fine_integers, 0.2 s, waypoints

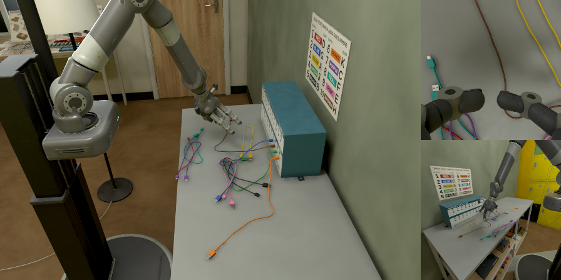R 535 315 107, 26 27 -93, 76 -66 3, 13, tips 0 -19 158, 30 125 157, 0 17 160, -30 125 157. Base. Camera 510 -1015 893, 0 83 -55, 100 -4 -5
53534,31468,10722,-26890,-12352,-5370,1315,0,-1932,15767,3034,12470,15685,0,1713,15993,-3034,12501,15651,0,0,0

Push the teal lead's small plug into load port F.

50642,33969,9682,-25896,-14375,-4552,1303,0,-1938,15774,3034,12456,15716,0,1767,15994,-3034,12499,15664,2,1,-1
